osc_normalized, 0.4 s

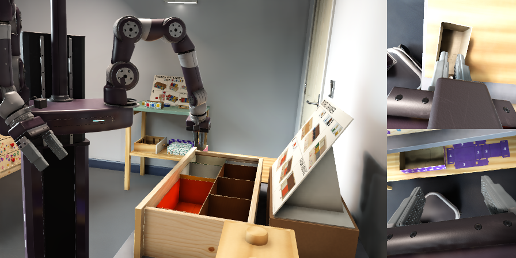R 296 -108 192, 42 49 -76, 75 -66 0, 94. L 69 543 121, -25 28 -93, 75 66 0, 14. Base. Camera 1271 -316 498, -81 55 -21, 55 83 6

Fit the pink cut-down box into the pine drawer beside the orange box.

[0.000, 0.000, 0.000, 0.000, 0.000, 0.000, -1.00, -0.039, 0.044, -0.147, 0.000, 0.000, 0.000, 0.70, 0.000, 0.000, 0.000]
